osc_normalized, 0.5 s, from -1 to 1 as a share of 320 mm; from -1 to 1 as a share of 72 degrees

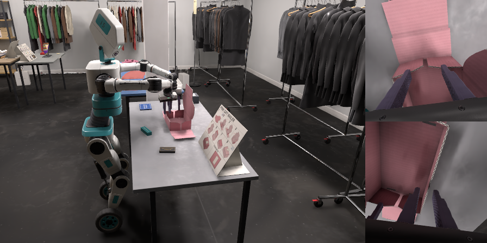R 471 25 886, 0 32 -95, -99 -13 -4, 30. L 543 133 867, 1 -14 -99, 100 1 1, 69. Base. Camera 193 -1927 1628, 19 90 -38, 98 -20 1

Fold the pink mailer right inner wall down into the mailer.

[0.048, -0.390, 0.043, -0.108, -0.117, 0.352, 1.00, 0.001, -0.070, 0.000, 0.000, 0.000, 0.000, -0.09, 0.000, 0.000, 0.000]
